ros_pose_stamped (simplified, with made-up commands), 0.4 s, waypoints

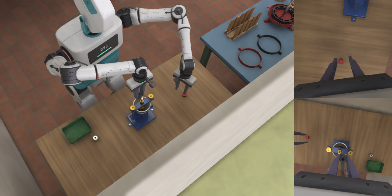R 437 -16 301, 0 0 -100, -13 -99 0, 27. L 511 280 104, 0 0 -100, -99 -13 0, 47. Base. Camera 942 -532 1546, -32 37 -87, 70 71 4
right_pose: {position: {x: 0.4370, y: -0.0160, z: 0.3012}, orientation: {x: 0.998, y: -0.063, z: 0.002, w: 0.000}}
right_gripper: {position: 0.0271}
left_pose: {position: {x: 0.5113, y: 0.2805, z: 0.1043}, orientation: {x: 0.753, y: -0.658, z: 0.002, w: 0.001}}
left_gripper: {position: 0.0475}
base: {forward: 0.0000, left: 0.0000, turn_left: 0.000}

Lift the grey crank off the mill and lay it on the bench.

right_pose: {position: {x: 0.4243, y: -0.0906, z: 0.2552}, orientation: {x: 0.998, y: -0.063, z: 0.000, w: 0.002}}
right_gripper: {position: 0.0000}
left_pose: {position: {x: 0.4933, y: 0.2165, z: 0.1638}, orientation: {x: 0.536, y: -0.844, z: 0.000, w: 0.001}}
left_gripper: {position: 0.0460}
